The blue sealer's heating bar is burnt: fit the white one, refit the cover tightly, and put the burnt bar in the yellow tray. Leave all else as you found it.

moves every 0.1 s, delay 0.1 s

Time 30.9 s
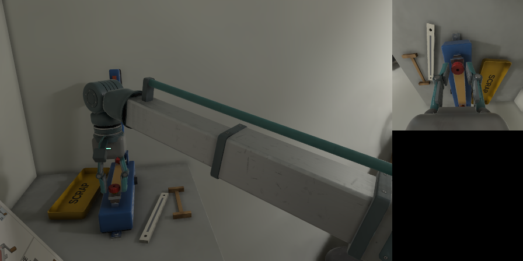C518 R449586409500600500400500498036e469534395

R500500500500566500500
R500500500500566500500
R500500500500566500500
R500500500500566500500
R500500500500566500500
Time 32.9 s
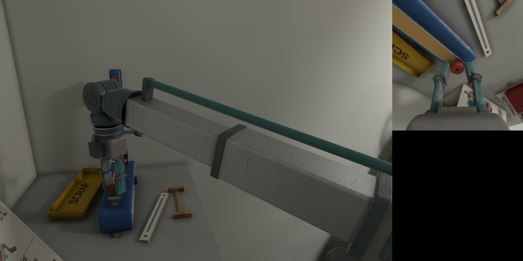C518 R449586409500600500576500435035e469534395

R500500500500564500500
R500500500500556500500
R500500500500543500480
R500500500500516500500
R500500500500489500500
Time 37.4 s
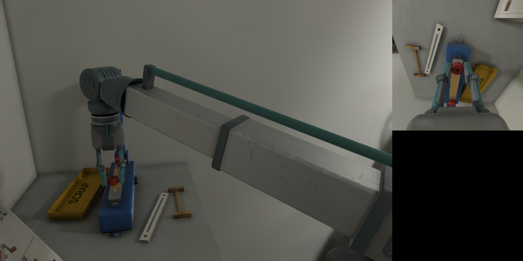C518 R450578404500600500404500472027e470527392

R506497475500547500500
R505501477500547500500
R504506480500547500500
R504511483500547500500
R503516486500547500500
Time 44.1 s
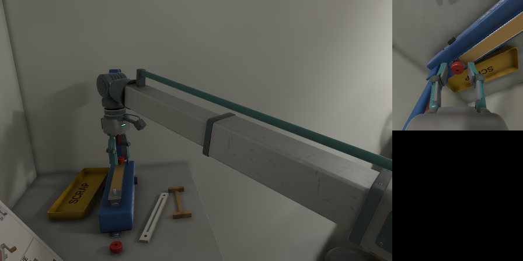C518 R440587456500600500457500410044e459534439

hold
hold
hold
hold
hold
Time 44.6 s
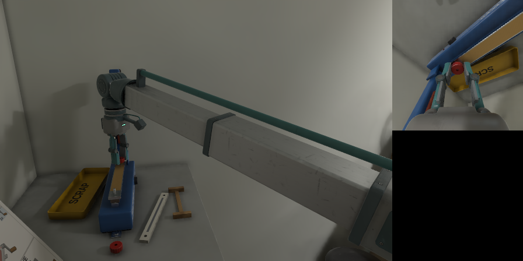C518 R440587456500600500456500410027e459534439

R500500500500498500500
R500500500500487500500
R500500500500473500500
R500500500500456500500
R500500499500443500500
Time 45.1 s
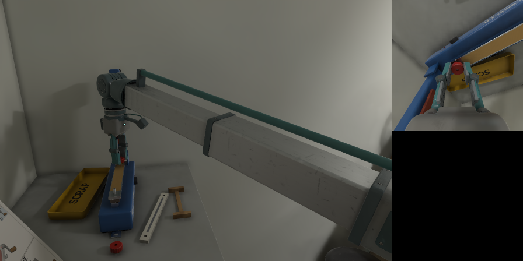C518 R440587456500600500473500404027e459534439

R499500499500435500500
R499500499500431500500
R500500499500430500500
R500500499500430500500
R500500499500431500500
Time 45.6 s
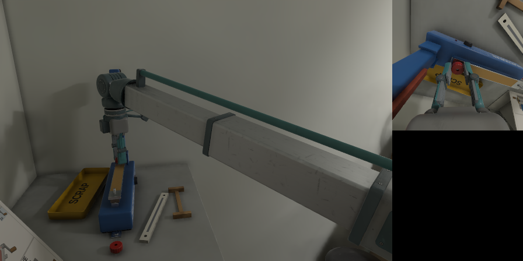C518 R440587456500600500564500423027e458534440

R500500499500431500500
R500500499500431500500
R500500499500430500500
R500500499500430500500
R500500499500430500500
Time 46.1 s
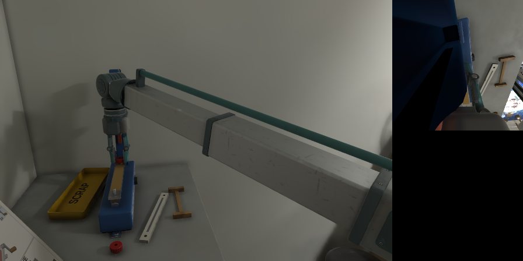C518 R440587456500600500599500514027e458534439

R500500499500430500500
R500500499500431500500
R500500499500431500500
R501500499499431500500
R501500499499430499500
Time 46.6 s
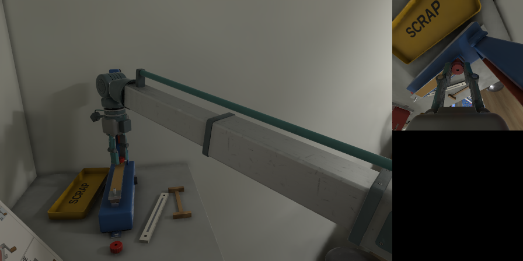C518 R440587456500600501540499591027e458534439

R501500499499430499500
R501500499500430499500
R501500499499432499500
R501500499499441499500
R501500500499453499500
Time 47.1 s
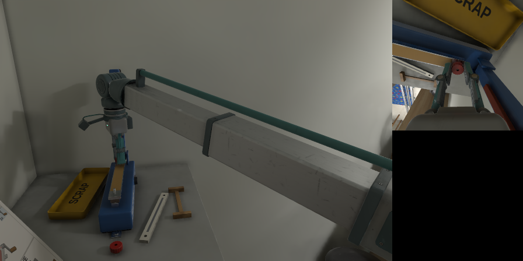C518 R440587456500600501444500583027e458534439

R501500500500471499500
R500500500500485499500
hold
hold
hold
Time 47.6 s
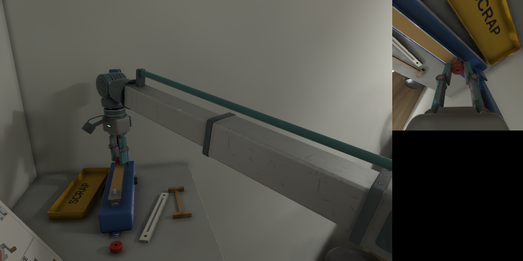C518 R440587456500600501419500559027e458534439

R500500500499513500510
R500500500500527500508
R500500500500545500500
R500500500500557500500
R500500500500565500500
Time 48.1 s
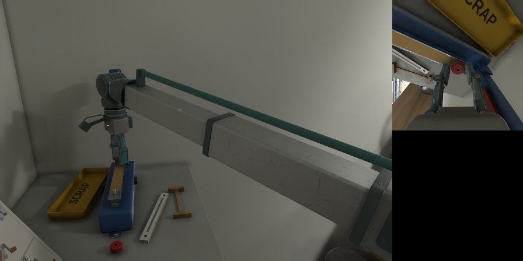C518 R440587456500600501443500582035e458534439

R500500500500568500500
R500500500500569500500
R500500500500570500500
R500500500500570500500
R500500500500570500500
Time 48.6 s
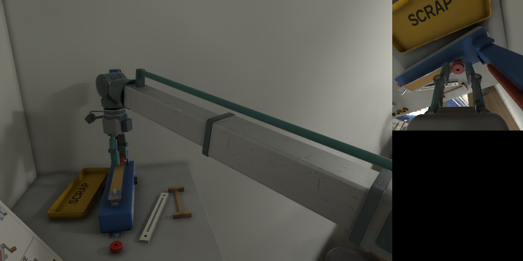C518 R440587456500600500539500592035e458534439

R500500500500569500500
R500500500500569500500
R500500500500569500500
R500500500500569500500
R500500500501569500500
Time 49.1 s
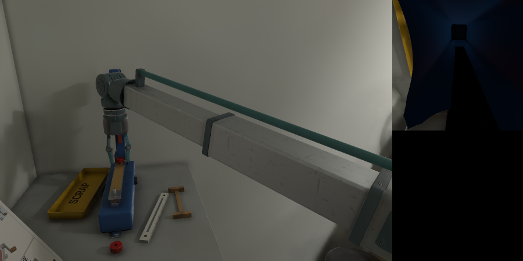C518 R440587456501600500599499515035e458534439

R500500500501570500500
R500500500501570500500
R500500500500570501500
R500500500500569501500
R500500500500569501500
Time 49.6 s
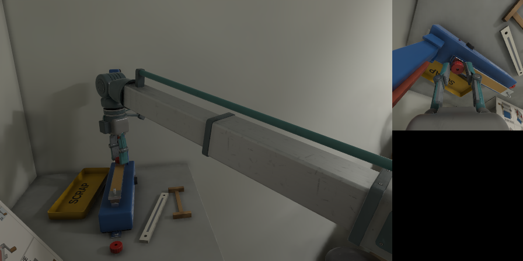C518 R440587456500600500565500424035e458534439

R500500500500569500500
R500500500500568500500
R500500500500559500500
R500500500500545500480
R500500500500517500500
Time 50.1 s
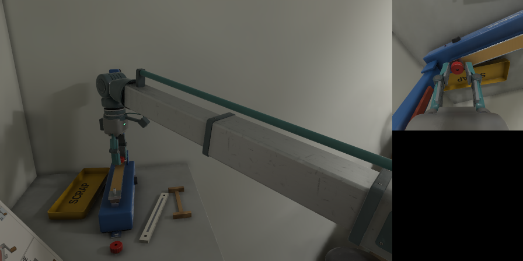C518 R440587456500600500475500403035e458534439

R500500500500488500500
R500500500500461500500
R500500500500444500500
R500500500500435500500
R500500500500431500500
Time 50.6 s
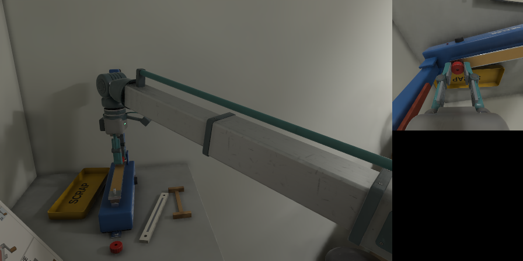C518 R440587456500600500508500400026e458534439

R500500499500430500500
R500500499500430500500
R500500499500431500500
R500500499500431500500
R500500499500431500500
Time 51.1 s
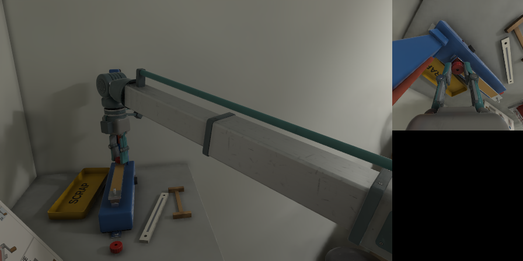C518 R440587456500600500589500455026e458534439

R500500499500430500500
R500500499500430500500
R500500499500430500500
R500500499500431500500
R500500499500431499500
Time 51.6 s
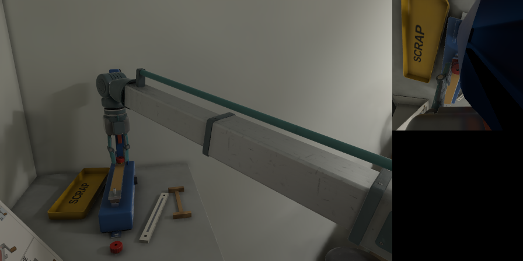C518 R440587456500600500585500552026e458534439

R500500499500431499500
R500500499500430499500
R500500499500430499500
R500500500500430499500
R500500500500431499500
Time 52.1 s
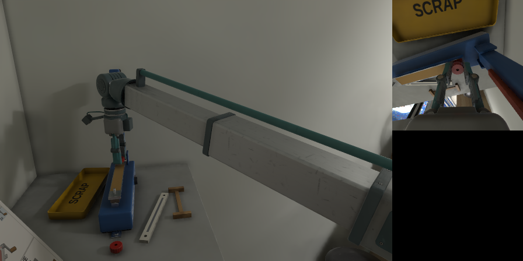C518 R440586456500600500500500600026e458534439

R500500500500432500500
R500500499500441500500
R500500499500452500500
R500500500500470500500
hold
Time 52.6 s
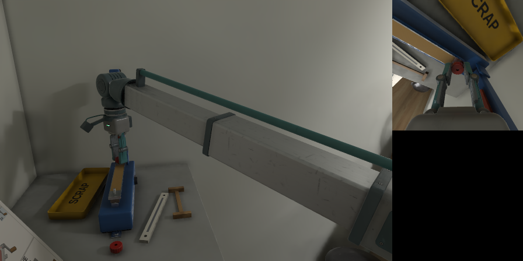C518 R440586456500600500424500564026e458534439

hold
hold
hold
R500500500500513500510
R500500500500527500509
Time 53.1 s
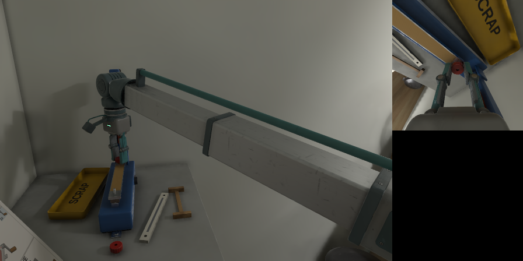C518 R440586456500600500419500559026e458534439

R500500500500545500500
R500500500500557500500
R500500500500565500500
R500500500500568500500
R500500500500569500500
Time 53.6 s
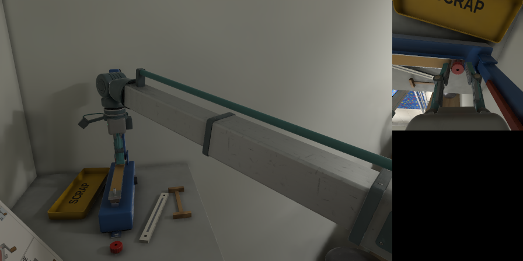C518 R440586456500600500478500598035e458534439

R500500500500570500500
R500500500500570500500
R500500500500570500500
R500500500500569500500
R500500500500569500500
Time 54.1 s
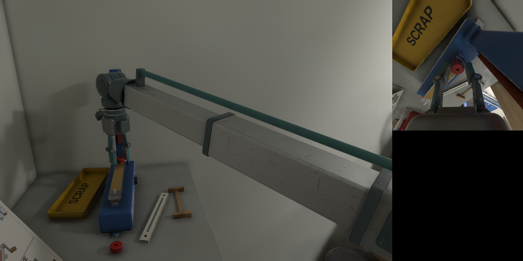C518 R440586456500600500572500569035e458534439

R500500500500569500500
R500500500501569500500
R500500500501569500500
R500500500501570500500
R500500500500570500500
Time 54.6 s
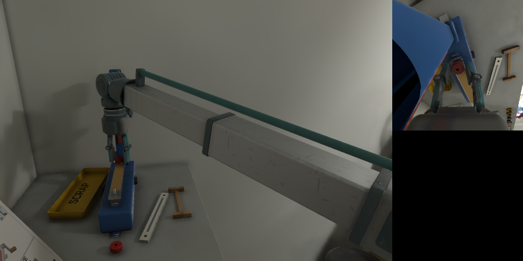C518 R440586456501600500597500475035e458534439

R500500500500570501500
R500500500500569501500
R500500500500569500500
R500500500500569500500
R500500500500568500500
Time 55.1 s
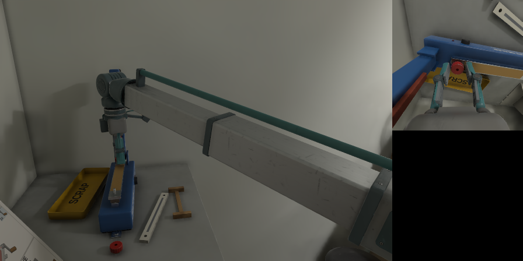C518 R440586456500600500529500404035e458534439

R500500500500559500500
R500500500500545500480
R500500500500517500500
R500500500500489500500
R500500500500461500500
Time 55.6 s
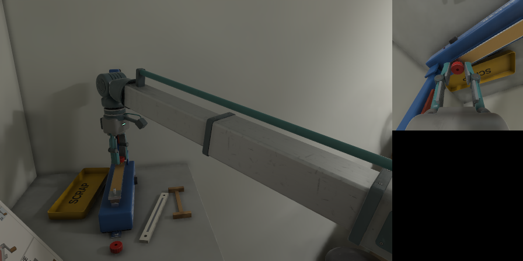C518 R440586456500600500466500406028e458534440

R500500499500444500500
R500500499500434500500
R500500499500431500500
R500500500500430500500
R500500500500431500500
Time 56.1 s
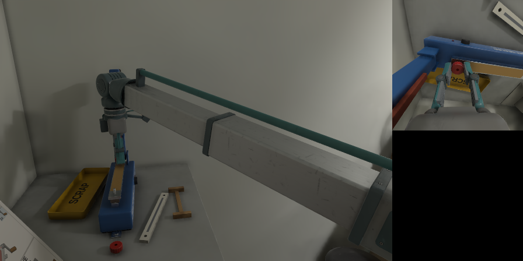C518 R440586456500600500547500412027e458534439

R500500500500431500500
R500500499500431500500
R500500499500430500500
R500500499500430500500
R500500499500430500500
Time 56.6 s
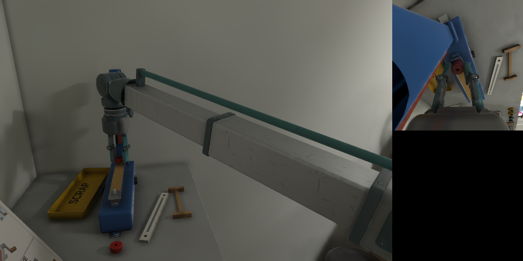C518 R440586456500600500600500494027e458534439

R500500499500431499500
R500500499500431499500
R500500499500431499500
R500500500500430499500
R500500500500430499500
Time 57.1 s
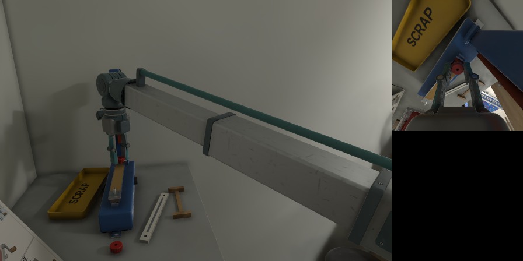C518 R440586456500600500558500582027e458534439

R500500500500430499500
R500500499500431499500
R500500499500431500500
R500500499500432500500
R500500500500440500500
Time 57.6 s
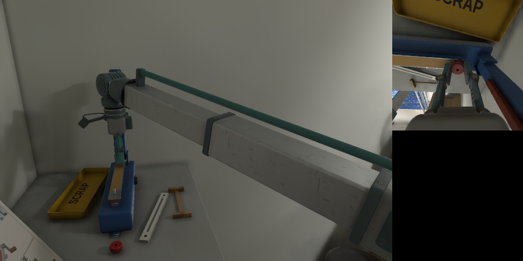C518 R440586456500600500461500592027e458533439

R500500500500452500500
R500500500500471500500
R500500500500486500500
hold
hold
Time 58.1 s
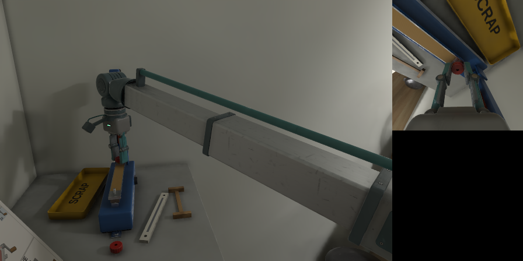C518 R440586456500600500419500559027e458533439

hold
R500500500500512500510
R500500500500526500508
R500500500500545500500
R500500500500558500500
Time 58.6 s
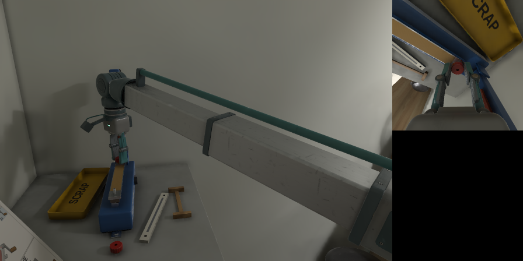C518 R440586456500600500431500572033e458533439

R500500500500566500500
R500500500500568500500
R500500500500569500500
R500500500500569500500
R500500500500569500500
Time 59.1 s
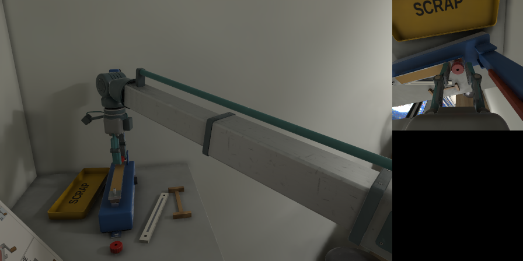C518 R440586456500600500519500598035e458533439

R500500500500569500500
R500500500500570500500
R500500500500570500500
R500500500500570500500
R500500500501569500500
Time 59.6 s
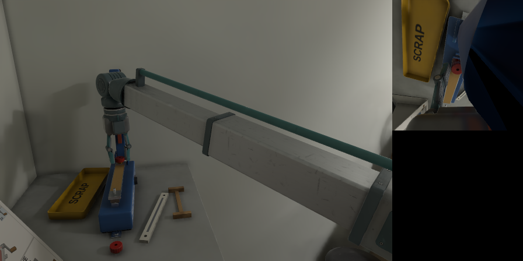C518 R440586456500600500594500535035e458533439

R500500500501569500500
R500500500501569500500
R500500500500569500500
R500500500500569501500
R500500500500570501500
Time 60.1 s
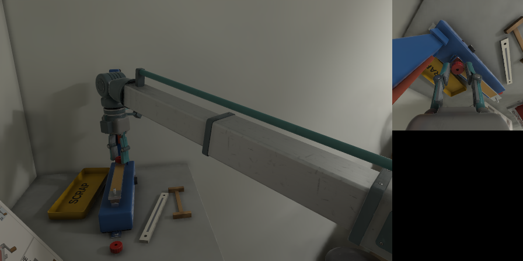C518 R440586456501600500579500439035e458533439

R500500500500570500500
R500500500500570500500
R500500500500568500500
R500500500501559500500
R500500500500545500480
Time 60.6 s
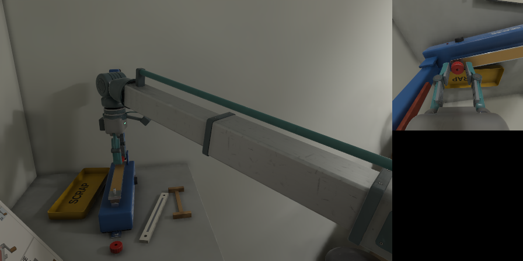C518 R440586456500600500490500401035e458533439

R500500500500517500500
R500500500500488500500
R500500500500461500500
R500500499500444500500
R500500500500435500500
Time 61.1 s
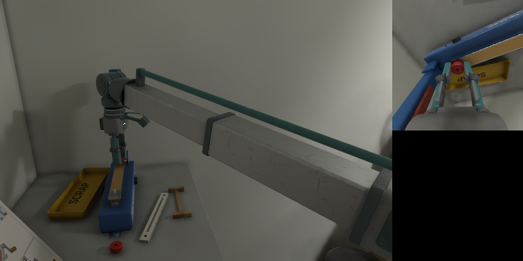C518 R440586456500600500489500401027e458533439

R500500500500431500500
R500500500500430500500
R500500499500430500500
R500500499500431500500
R500500499500431500500
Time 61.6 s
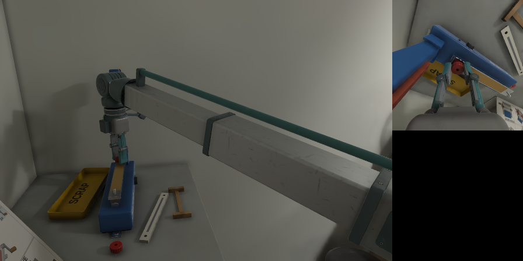C518 R440586456500600500578500438026e458533439

R500500499500431500500
R500500499500430499500
R500500499500430499500
R500500499500430499500
R500500499500431499500
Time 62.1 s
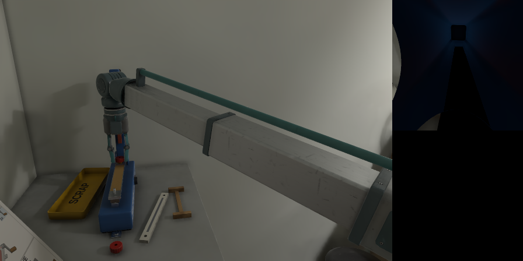C518 R440586456500600501594500534026e458533439

R500500499500431499500
R500500499500431499500
R500500499500430499500
R500500499500430499500
R500500499500430499500
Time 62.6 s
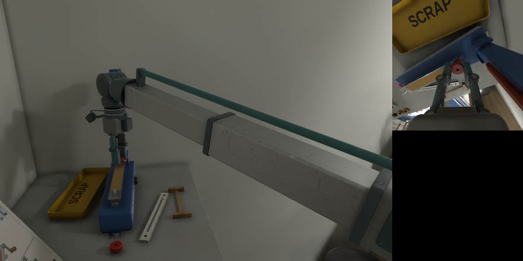C518 R440586456500600500521500598026e458533439

R500500499500431499500
R500500500500432500500
R500500500500441500500
R500500500500452500500
R500500500500470500500
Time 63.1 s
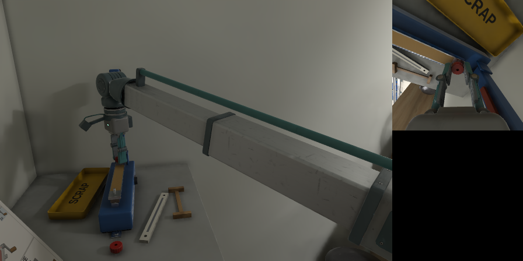C518 R440586456500600500432500573026e458533439

hold
hold
hold
hold
R500500500500513500510
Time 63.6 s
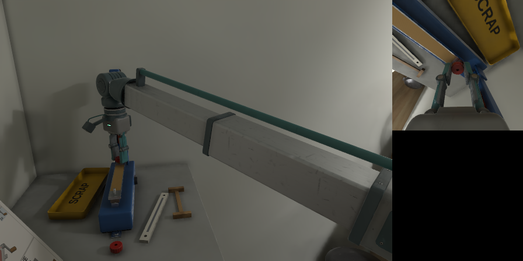C518 R440586456500600500419500559026e458533439

R500500500500527500508
R500500500500545500500
R500500500500557500500
R500500500500565500500
R500500500500568500500
